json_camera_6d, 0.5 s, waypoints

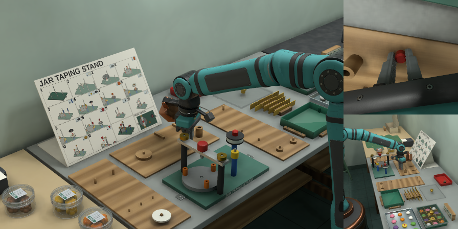R 57 101 1878, 0 88 48, -41 44 -80, 18. Base. Camera 997, 0 -88 -48
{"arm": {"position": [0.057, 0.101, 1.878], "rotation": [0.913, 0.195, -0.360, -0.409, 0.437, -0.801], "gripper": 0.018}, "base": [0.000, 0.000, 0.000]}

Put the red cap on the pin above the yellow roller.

{"arm": {"position": [0.059, 0.051, 1.848], "rotation": [0.912, 0.194, -0.362, -0.411, 0.438, -0.800], "gripper": 0.000}, "base": [0.000, 0.000, 0.000]}
